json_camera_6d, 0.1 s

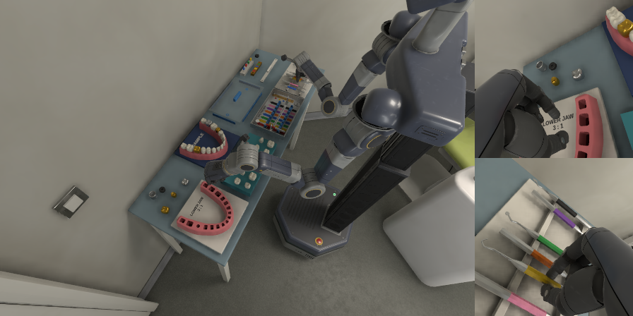R 358 -461 1460, 0 54 84, 48 -74 47, 0, tips 15 37 124, 16 57 125, 7 44 68, -10 40 61, -21 40 55. L -77 78 960, 0 54 84, 98 18 -12, 8, tips 15 -31 124, 15 -63 125, 6 -44 75, -10 -40 66, -21 -39 60. Base. Camera 1025, 0 -54 -84
{"right": {"position": [0.358, -0.461, 1.460], "rotation": [-0.878, -0.404, 0.256, 0.478, -0.740, 0.473], "gripper": 0.000, "thumb": [0.015, 0.037, 0.124], "index": [0.016, 0.057, 0.125], "middle": [0.007, 0.044, 0.068], "ring": [-0.010, 0.040, 0.061], "little": [-0.021, 0.040, 0.055]}, "left": {"position": [-0.077, 0.078, 0.960], "rotation": [0.214, -0.823, 0.527, 0.977, 0.180, -0.116], "gripper": 0.008, "thumb": [0.015, -0.031, 0.124], "index": [0.015, -0.063, 0.125], "middle": [0.006, -0.044, 0.075], "ring": [-0.010, -0.040, 0.066], "little": [-0.021, -0.039, 0.060]}, "base": [0.000, 0.000, 0.000]}

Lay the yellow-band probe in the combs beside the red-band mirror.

{"right": {"position": [0.358, -0.468, 1.450], "rotation": [-0.878, -0.404, 0.256, 0.478, -0.740, 0.473], "gripper": 0.000, "thumb": [0.015, 0.042, 0.122], "index": [0.017, 0.051, 0.123], "middle": [0.007, 0.044, 0.067], "ring": [-0.010, 0.041, 0.059], "little": [-0.021, 0.040, 0.053]}, "left": {"position": [-0.077, 0.078, 0.960], "rotation": [0.214, -0.822, 0.527, 0.977, 0.180, -0.116], "gripper": 0.008, "thumb": [0.015, -0.030, 0.125], "index": [0.015, -0.064, 0.126], "middle": [0.006, -0.044, 0.075], "ring": [-0.010, -0.040, 0.066], "little": [-0.021, -0.039, 0.060]}, "base": [0.000, 0.000, 0.000]}
